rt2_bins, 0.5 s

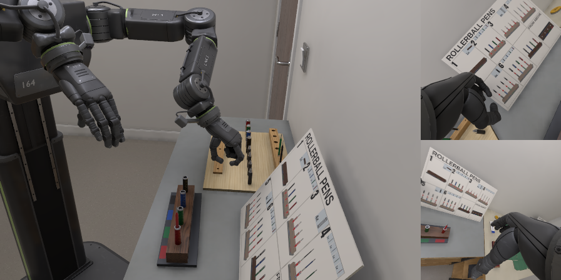R 510 -148 348, 0 0 -100, 100 0 0, 81, tips 13 -10 103, 18 89 104, 3 90 105, -11 90 102, -24 88 86. L 587 154 158, 5 -1 -100, -97 -22 -5, 8, tips 15 -25 90, 15 -54 92, 6 -37 62, -8 -34 55, -18 -33 50. Base. Camera 977 -480 616, -51 73 -46, 81 58 2

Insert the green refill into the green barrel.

0 128 128 128 128 128 128 0 128 128 128 128 128 128 128 128 128 128 128 128 128 128 128 128 217 124 129 130 168 230 128 128 128 128 128 128 128 128 128 128 128 128 128 128 128 128 128 128
